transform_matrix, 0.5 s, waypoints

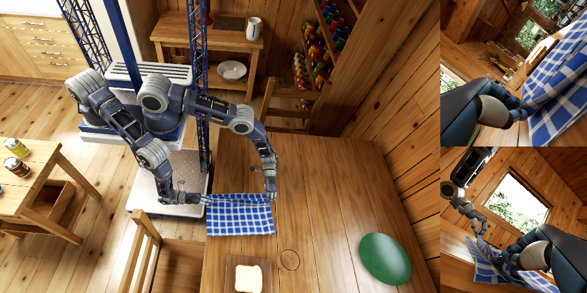R 409 363 33, -12 86 -50, 27 51 82, 0, tips 8 38 103, 18 39 104, 2 48 107, -11 38 102. L 382 660 35, 54 7 -84, -83 -10 -54, 0, tips 13 -31 104, 18 -44 106, 4 -41 106, -10 -38 102. Camera 866 434 1116, -59 -3 -81, -9 100 2
right matrix: -0.954 0.274 -0.118 0.409 0.040 0.509 0.860 0.363 0.296 0.816 -0.497 0.033; gripper: 0.000; thumb: 0.008 0.038 0.103; index: 0.018 0.039 0.104; middle: 0.002 0.048 0.107; ring: -0.011 0.038 0.102
left matrix: 0.123 -0.834 0.537 0.382 -0.992 -0.100 0.072 0.660 -0.006 -0.542 -0.840 0.035; gripper: 0.000; thumb: 0.013 -0.031 0.104; index: 0.018 -0.044 0.106; middle: 0.004 -0.041 0.106; ring: -0.010 -0.038 0.102

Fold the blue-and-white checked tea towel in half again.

right matrix: -0.737 0.659 -0.150 0.459 0.108 0.334 0.936 0.367 0.668 0.674 -0.317 0.086; thumb: 0.019 0.077 0.076; index: 0.015 0.016 0.090; middle: 0.004 0.029 0.097
left matrix: 0.109 -0.930 0.352 0.428 -0.994 -0.103 0.035 0.666 0.003 -0.353 -0.935 0.088; thumb: 0.019 -0.072 0.078; index: 0.014 -0.015 0.089; middle: 0.005 -0.027 0.097
